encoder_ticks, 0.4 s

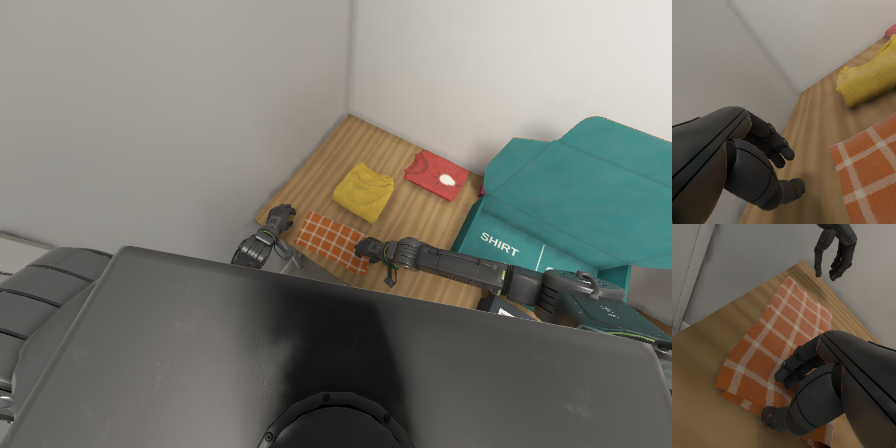R joints 34 39 -93 99 29 -27 12, 324 -49 813, 0 0 -100, 37 93 0, 27, tips 12 19 104, 17 59 105, 3 59 105, -11 59 102, -24 60 91. L joints -25 17 -7 100 -5 -8 25, 405 217 852, 47 -12 -88, -88 3 -47, 19, tips 13 -23 104, 17 -55 105, 4 -55 105, -10 -55 102, -23 -58 92. Torso joints 891. Base. Camera 109 11 1538, 40 7 -91, 18 -98 0
2439,2493,993,3174,2376,1739,2183,27,12,19,104,17,59,105,3,59,105,-11,59,102,-24,60,91,1763,2241,1966,3189,1986,1957,2331,19,13,-23,104,17,-55,105,4,-55,105,-10,-55,102,-23,-58,92,891,0,0,2048

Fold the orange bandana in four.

2439,2486,993,3168,2377,1736,2183,0,14,42,97,17,46,102,3,52,103,-11,52,102,-23,54,91,1763,2241,1966,3190,1986,1957,2331,20,13,-23,104,17,-54,105,3,-55,105,-10,-55,102,-23,-58,92,891,0,0,2048
